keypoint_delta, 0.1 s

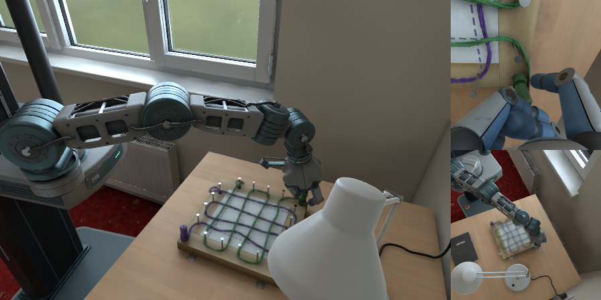R 228 610 645, 27 95 15, 84 -30 44, 0, tips 0 27 122, 22 0 158, 0 -15 90, -22 0 158. Base. Camera 665, 0 57 82, 100 0 0

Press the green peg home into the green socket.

R502484502500500499500500499t500509484i500500500m500494499r500500500 B500500500
